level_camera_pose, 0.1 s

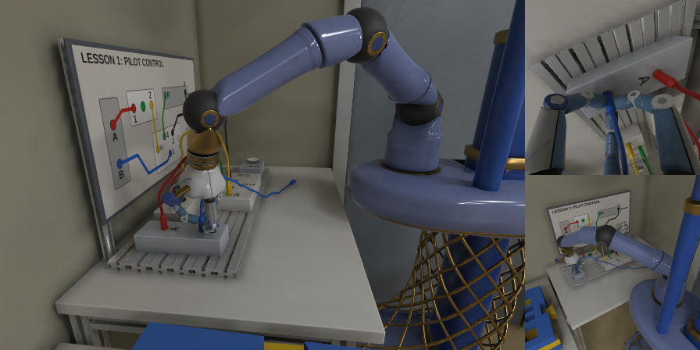R -136 301 568, -14 97 22, -53 -26 81, 12, tips 0 -17 133, 11 5 133, -11 5 132. Base. Camera 378, 0 32 95, 100 1 0
R466575392486597522447474581012t500500500i500500500m500500500 B500500500

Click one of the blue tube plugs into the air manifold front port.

R466575392486597522447474581016t500497500i501501499m498501499
